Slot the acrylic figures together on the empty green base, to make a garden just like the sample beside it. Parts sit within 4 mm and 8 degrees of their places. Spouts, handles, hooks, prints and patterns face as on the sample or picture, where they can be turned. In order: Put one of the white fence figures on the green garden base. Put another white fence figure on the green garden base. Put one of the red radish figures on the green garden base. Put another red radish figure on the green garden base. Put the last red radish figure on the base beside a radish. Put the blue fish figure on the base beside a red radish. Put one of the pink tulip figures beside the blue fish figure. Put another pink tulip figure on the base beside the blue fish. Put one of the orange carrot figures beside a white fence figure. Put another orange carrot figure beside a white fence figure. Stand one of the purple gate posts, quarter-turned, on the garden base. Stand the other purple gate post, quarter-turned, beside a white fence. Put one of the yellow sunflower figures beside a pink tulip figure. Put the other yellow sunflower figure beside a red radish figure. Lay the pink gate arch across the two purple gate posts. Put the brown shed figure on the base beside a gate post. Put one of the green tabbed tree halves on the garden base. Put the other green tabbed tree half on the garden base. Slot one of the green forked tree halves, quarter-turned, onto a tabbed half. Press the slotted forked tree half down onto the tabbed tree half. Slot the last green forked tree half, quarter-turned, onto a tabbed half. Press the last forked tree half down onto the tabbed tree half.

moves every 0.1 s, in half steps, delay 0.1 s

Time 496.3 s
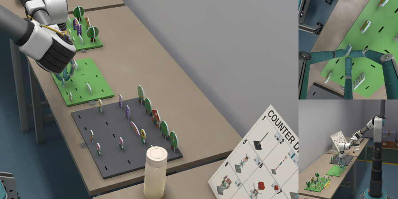C537 R436767637505600499588496547012t500486699i509507699m490506699e444685549

R542448399t500500501i503500500e533466394
R550464380500504503500i502500500m499500500e526466377
R553474374t500501500e519462371
R554482372500504503500
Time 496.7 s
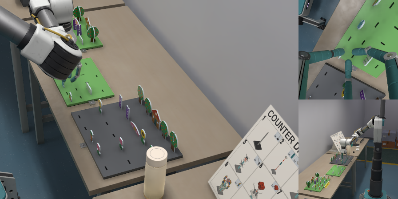C537 R445759618504600499589497545019t500485699i514508699m486508699e450678528

R554486372
R554490372499502502500
R554492372499502502500
R554494372499504502500
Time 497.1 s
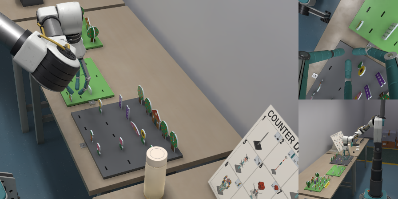C537 R454757597503600500590498544019t500484699i514508699m486508699e450671507

R554496372e483438385
R554498372500504503500
R555500371
R555502371
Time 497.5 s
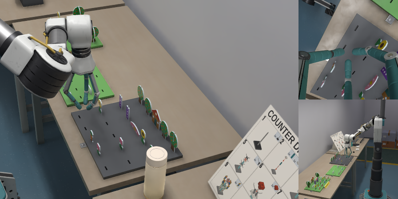C537 R462757578502600500591499542019t500484699i514508699m486508699e448664493

R554508372499502502500
R554514375499504502500
R551526383
R540540405
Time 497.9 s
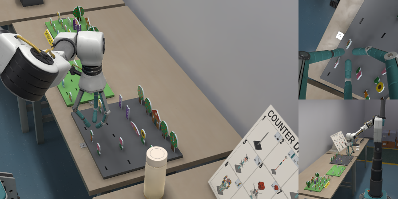C537 R472759555500600500591500541019t500484699i514508699m486508699e441653476

R528554434500502500500
R513554464
R505544485
R498528496
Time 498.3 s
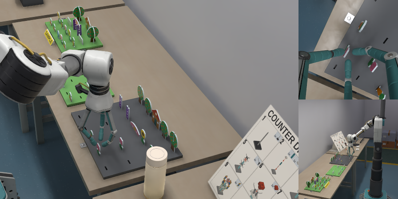C537 R476767546500600500592500540019t500484699i514508699m486508699e439653474

hold
hold
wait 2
Rt500505500i496498500m504498500
R496500502
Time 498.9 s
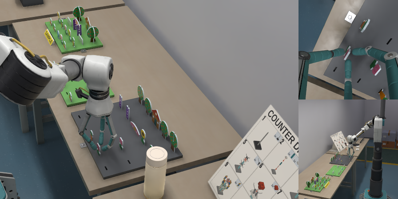C537 R476770546500600500592500540019t500485699i514508699m486508699e439654474

Rt500505500i496498500m504498500
R497500500t500505500i496498500m504498500
Rt500505500i496498500m504498500
R497496500t500499500i496497500m504497500
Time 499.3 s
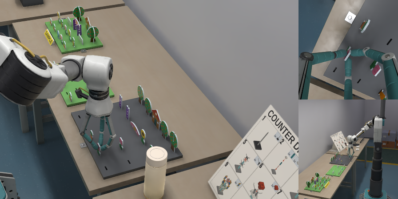C537 R476770546500600500592500540008t500491700i509506699m491506699e439654474

R497482500t500499500i496497500m499500500
R497462503i495496500
R491430516t500503499i498498499m503498499
R482408537t500513495i487492493m516490493e508468494
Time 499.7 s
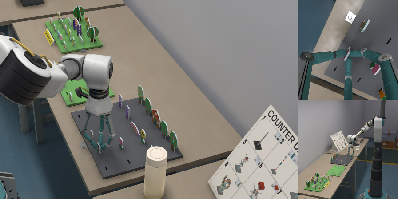C537 R476768546500600500592500540006t500490700i506504700m491505700e439653474

R467406566t500523490i475485485m528483486e516480509
R456420594t500529486i467480479m533480480
R446442615500498500500i468480480m532481481
R442458626t500527488i469479481m533480481
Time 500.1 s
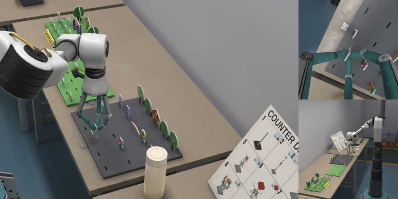C537 R471753557500600500592500540000t500493698i503504698m496504698e442652477

R439472632501500498500i468480481
R439480632
R438488634t500526488e534552598
R438494634e532550607
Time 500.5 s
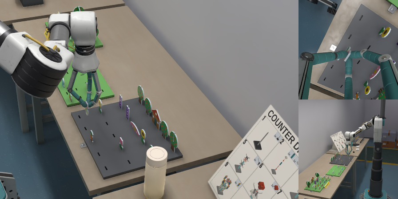C537 R463749576501600500592499540000t500493698i503504698m496504698e447659488

R438498634
R438500634501500498500
R439504632
R439514629
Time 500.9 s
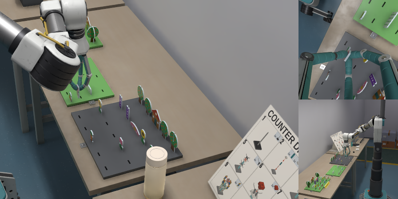C537 R452749601501600500592499540000t500493698i503504698m496504698e452670512

R440534625e495546620
R446552615501500498500
R457568590
R469576563
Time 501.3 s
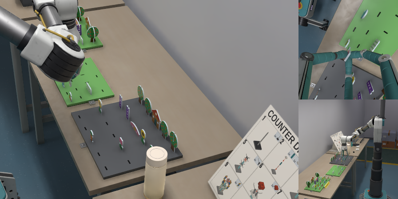C537 R444754619502600500592498540000t500493698i503504698m496504698e452676528

R481568534
R490552515
R496530505
hold
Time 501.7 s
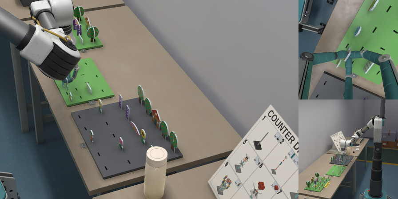C537 R441766627502600501592498540000t500493698i503504698m496504698e447682536

hold
hold
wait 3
R496500502
R496502502
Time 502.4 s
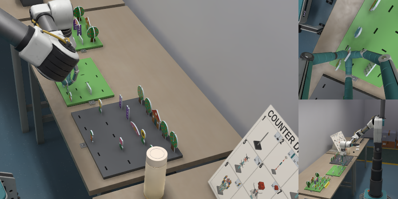C537 R441767627502600501592498540000t500493698i503504698m496504698e447683536

R494506500
R496508502
R497510500
R497510500
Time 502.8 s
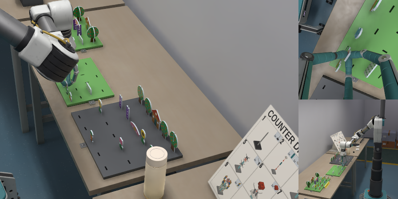C537 R440768627502600501592498540000t500493698i503504698m496504698e447683536

R497512500
R496514502
R497518500
R496520499
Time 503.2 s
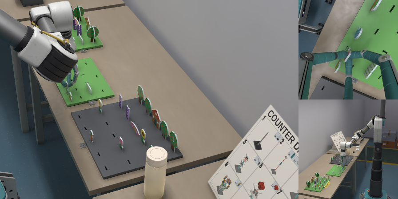C537 R441769627503600502592497540000t500494697i503504698m496504698e446684536

R497498500t500525489
Rt500525489i469479481
hold
hold
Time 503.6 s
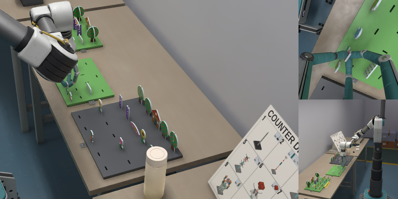C537 R441769627502600501592498540000t500494697i503504698m496504698e446684536

hold
hold
R496498499
R496502499
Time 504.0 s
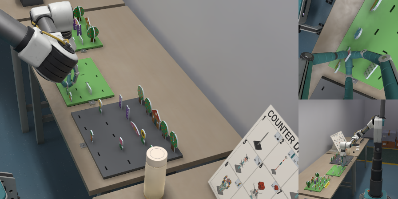C537 R440769627502600501592498540000t500494698i503504698m496504698e446684536

R496508499
R496512499
R496516499
R496516499
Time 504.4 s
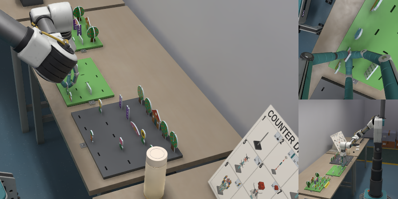C537 R440770627502600501592497540000t500494697i503504698m496504698e446684536

R497516500
R497512500
hold
hold
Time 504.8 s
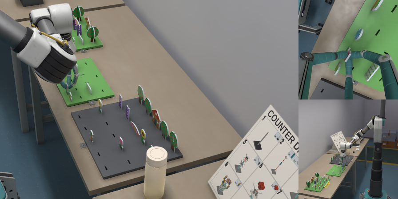C537 R440771627502600502592497540000t500494697i503504698m496504698e445685536

R498506499t500518493i477485488m524485488
R498502499t500505498i493495497m507496497
Rt500499500i501500500m499500500
R497498500t500499500i501500500m499500500
R497484500t500499500i501500500m499500500
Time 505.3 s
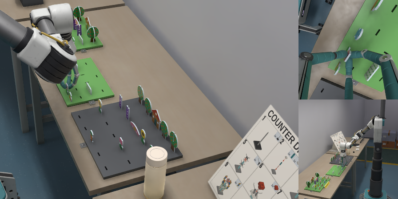C537 R440771627502600501592498540003t500492698i504505699m494505699e446685536

R500464497t500498500i502501500m499501500
R514442480t500495500i506503500m495502500
R531430458t500493501i508503500m494502500
R553436429t500495501i506501500e531452424
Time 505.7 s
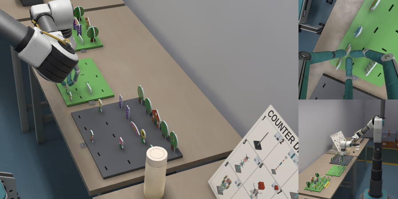C537 R442764625502600501592497540014t500486698i510508699m489507699e448682533

R567450407t500499501i503500501m497501501
R578466393
R581478387499500502500
R581486387
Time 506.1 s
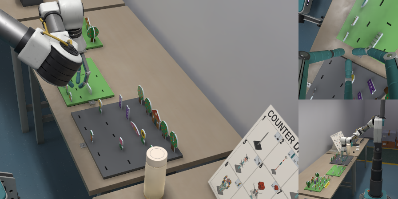C537 R454757608502600501592498540019t500485699i513508700m486508700e451674517

R581490387t500499501
R581492387e497446405
R582494386499500502500
R582496386
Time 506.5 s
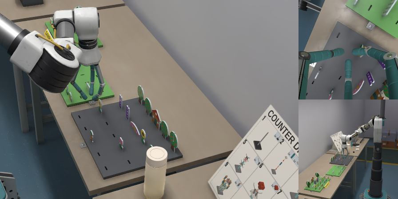C537 R466756592501600501592498540019t500484700i513508700m486508700e451668504

R582500386
R581504387
R582508386
R580516389499500502500
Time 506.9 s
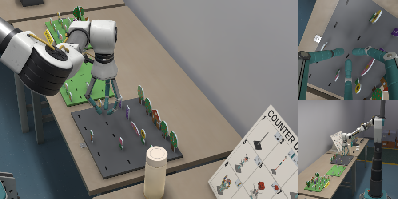C537 R482757571501600501592499540019t500484700i513508700m486508700e448659489

R577526395
R559544416e490492481
R541556443e495504496
R520556470
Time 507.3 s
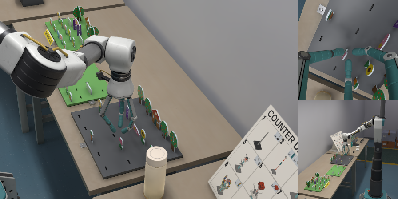C537 R492762557499600501592500540019t500484700i513508700m486508700e446657484

R506546487
R500528497
hold
hold
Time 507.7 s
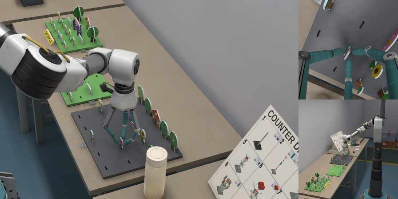C537 R494770554500600500592500540019t500484700i513508700m486508700e446659485

hold
hold
R497498500t500505500i497498500m503498500
Rt500507500i495497500m505497500
R497500500t500507500i495497500m505497500
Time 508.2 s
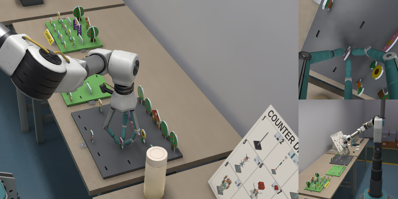C537 R494770554500600500592500540015t500487700i512507700m488507700e446659485

Rt500507500i495497500m505497500
Rt500503499i495497499m505497499
R497496500t500501499i499499499m505496499
R497482500m506496499
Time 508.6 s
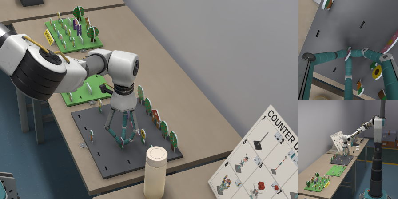C537 R494770554500600500592500540005t500491700i507505700m493505700e446659485

R495462503t500508497i493495497m506495497
R485436524t500519492i479487490m518489490
R470422548t500529487i468481483m530482482
R455426580t500530486i467479481m532479480
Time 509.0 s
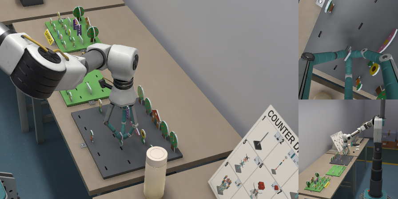C537 R492763557500600501592500540000t500493699i504504698m496504699e446657484

R442440601498500499500i469479481
R434460617e524520555
R429472626t500528487i469478481e525526566
R427480627
